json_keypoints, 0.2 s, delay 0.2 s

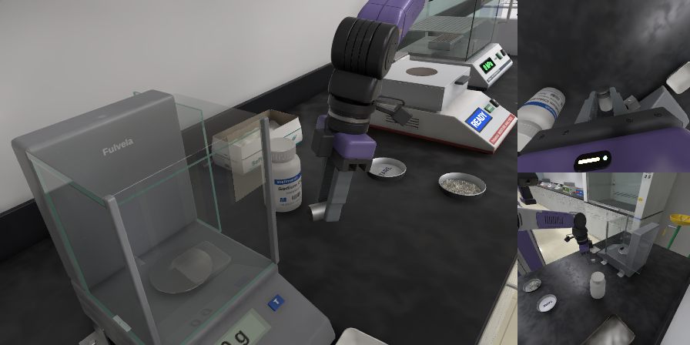R 713 351 93, 12 17 -98, -83 55 0, 28. Camera 413 818 486, 60 -62 -50, -75 -66 -8
{"arm": {"points": [698.6, 330.5, 210.1, 732.5, 337.8, 92.7, 692.5, 364.4, 92.6]}}

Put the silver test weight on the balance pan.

{"arm": {"points": [698.4, 331.4, 227.7, 720.8, 346.5, 110.3, 703.8, 357.7, 110.3]}}
